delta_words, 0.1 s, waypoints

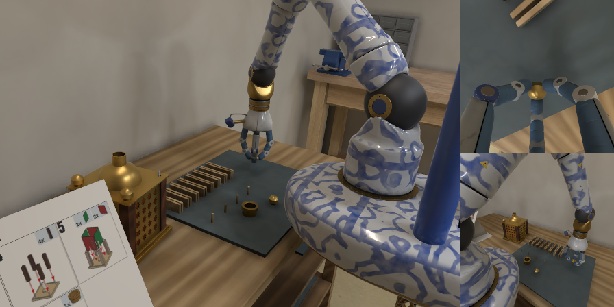R 104 482 1132, 1 100 1, 11 -1 99, 19, tips 0 -17 146, 14 8 146, -16 9 146. Base. Camera 542, 2 39 92, 100 -6 0

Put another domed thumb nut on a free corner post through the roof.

R left 25 up 17 near 37 ccw 26 close 15t500511495i485491492m516491492 B500499500
